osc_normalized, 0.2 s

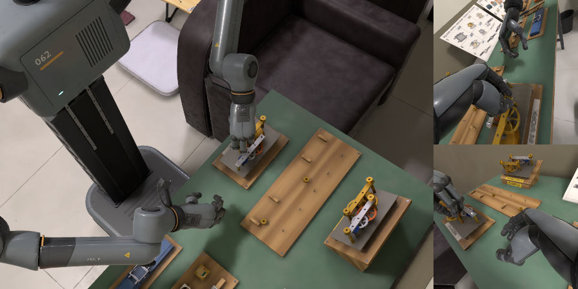R 440 20 63, -39 55 -74, 90 41 -16, 30, tips 17 23 123, 26 70 125, 6 70 125, -15 71 121. L 406 197 89, 3 -3 -100, -68 73 -4, 5, tips 18 -35 123, 24 -56 125, 6 -58 124, -13 -42 56. Base. Camera 793 -230 1158, -35 32 -88, 75 66 -7

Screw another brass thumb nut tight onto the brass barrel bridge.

[0.000, 0.000, 0.000, 0.000, 0.000, 0.000, 0.37, 0.000, 0.000, 0.000, 0.000, 0.000, 0.000, 0.000, 0.000, 0.000, 0.000, 0.000, 0.000, -0.002, 0.002, -0.004, -0.002, 0.000, 0.131, 1.00, -0.015, 0.145, 0.080, 0.009, -0.087, 0.045, 0.000, -0.084, 0.048, 0.000, 0.000, 0.000, 0.000, 0.000, 0.000]
